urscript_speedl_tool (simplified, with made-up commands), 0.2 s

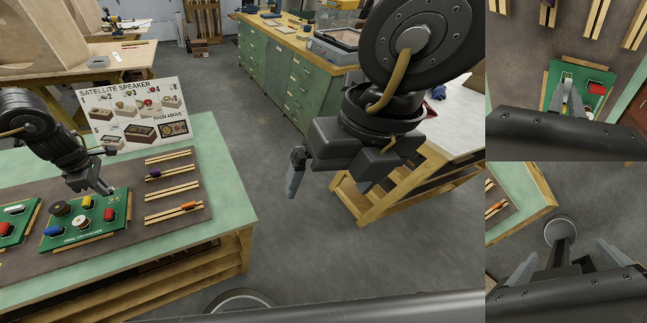R 136 241 159, 0 100 0, 100 0 8, 110. L -444 491 317, 0 100 0, 34 0 -94, 11. Base. Camera 584, 0 75 67, 100 0 0

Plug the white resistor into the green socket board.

right: speedl(in_tool([0.000, 0.000, 0.000, 0.00, 0.00, 0.00]), a=5)
right: rq_move(0)
left: speedl(in_tool([0.001, -0.006, 0.039, 0.00, 0.00, 0.00]), a=5)
left: rq_move(255)
set_base([0.000, 0.000, 0.00])
